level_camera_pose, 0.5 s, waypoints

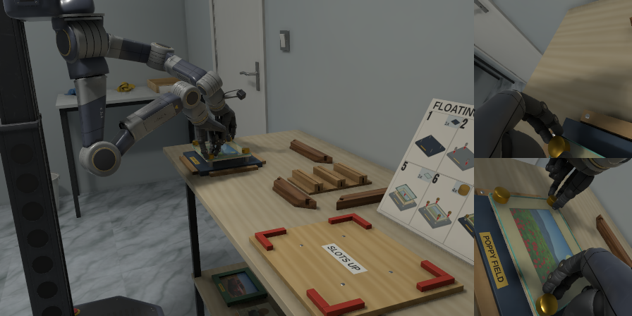R -107 400 1419, 0 100 0, 55 0 84, 27, tips 11 25 124, 24 67 126, 7 68 125, -10 40 62, -22 39 56. L -51 401 1631, 0 100 0, -32 0 -95, 20, tips 22 -30 123, 24 -66 125, 5 -65 125, -9 -41 56, -22 -42 51. Base. Camera 463, -1 28 96, 100 5 0
R473600605500600500555500584027t500500500i500500500m500500500r500500500l500500500 L487600658500600500468500405020t500500500i500500500m500500500r500500500l500500500 B500500500

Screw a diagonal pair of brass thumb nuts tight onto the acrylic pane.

R473600605500600500558500582005t505519495i498491498m499493497r500500502l501501501 L487601658500600500464500407022t494504501i500504500m501502500r499501510l501503509
